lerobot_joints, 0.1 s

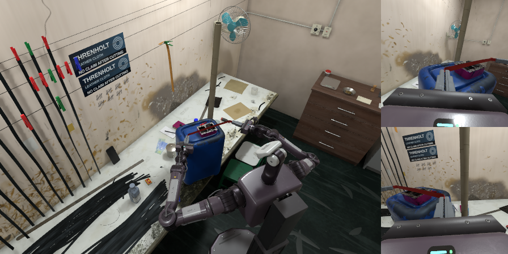R joints 23 59 -18 118 -21 -9 -109, 609 -166 524, 82 57 -4, 57 -82 -3, 2. L joints 30 74 -32 118 -8 -3 -101, 606 198 524, 83 -56 -4, -56 -83 2, 2. Torso joints 699. Base. Camera -425 662 1706, 65 -31 -69, -42 -91 1
{"right_j1.pos": 23.4, "right_j2.pos": 58.9, "right_j3.pos": -18.0, "right_j4.pos": 118.3, "right_j5.pos": -20.7, "right_j6.pos": -8.9, "right_j7.pos": -109.1, "right_grip.pos": 1, "left_j1.pos": 30.2, "left_j2.pos": 74.0, "left_j3.pos": -31.7, "left_j4.pos": 118.2, "left_j5.pos": -7.6, "left_j6.pos": -3.2, "left_j7.pos": -101.0, "left_grip.pos": 1, "t1.pos": 699.1, "forward.pos": 0.0, "left.pos": 0.0, "turn_left.pos": 0.0}

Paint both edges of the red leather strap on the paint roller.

{"right_j1.pos": 26.2, "right_j2.pos": 56.2, "right_j3.pos": -20.5, "right_j4.pos": 119.3, "right_j5.pos": -21.6, "right_j6.pos": -13.2, "right_j7.pos": -109.9, "right_grip.pos": 0, "left_j1.pos": 27.3, "left_j2.pos": 78.1, "left_j3.pos": -30.6, "left_j4.pos": 116.7, "left_j5.pos": -4.5, "left_j6.pos": 1.0, "left_j7.pos": -98.7, "left_grip.pos": 0, "t1.pos": 699.1, "forward.pos": 0.0, "left.pos": 0.0, "turn_left.pos": 0.0}
